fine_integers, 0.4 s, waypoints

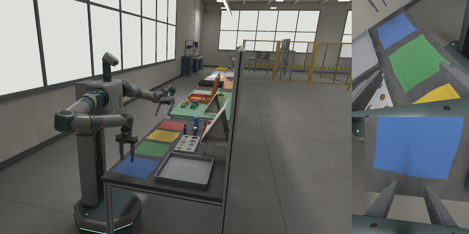R 390 -417 118, 0 0 -100, 100 -6 0, 59. L 435 196 247, -12 -71 -70, -90 38 -22, 128. Base. Camera 990 -1729 832, -21 93 -29, 97 23 3
39013,-41728,11835,-22846,-21539,29,5909,43507,19646,24711,12853,-21462,8000,12800,0,0,0

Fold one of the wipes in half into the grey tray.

39011,-41797,11797,-22840,-21532,13,5909,44765,3119,21604,14192,-19792,4714,12800,-5,-1,0
